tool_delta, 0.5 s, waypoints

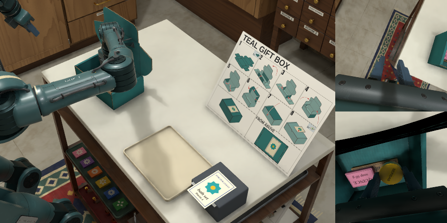R -196 1054 1229, 0 100 -1, 68 0 -73, 52. L -507 953 1400, 28 90 32, 76 0 -66, 30. Base. Camera 1108, -1 70 71, 100 1 0

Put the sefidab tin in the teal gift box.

R500500520500500498512 L500501501 B500500500
